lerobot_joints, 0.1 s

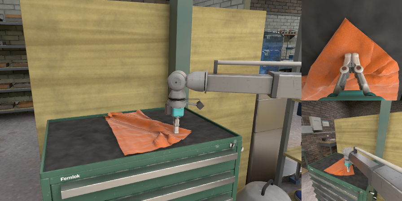R joints -42 182 186 0 -90 -23, 676 573 975, 1 0 -100, -91 41 -1, 0. Torso joints 670. Camera 56 1113 1306, 80 -55 -25, -56 -83 0
{"j1.pos": -42.5, "j2.pos": 181.6, "j3.pos": 186.4, "j4.pos": -0.2, "j5.pos": -89.8, "j6.pos": -23.5, "grip.pos": 0, "t1.pos": 670.3}

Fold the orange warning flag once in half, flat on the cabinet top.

{"j1.pos": -42.5, "j2.pos": 181.5, "j3.pos": 186.4, "j4.pos": -0.2, "j5.pos": -89.8, "j6.pos": -23.5, "grip.pos": 40, "t1.pos": 670.2}
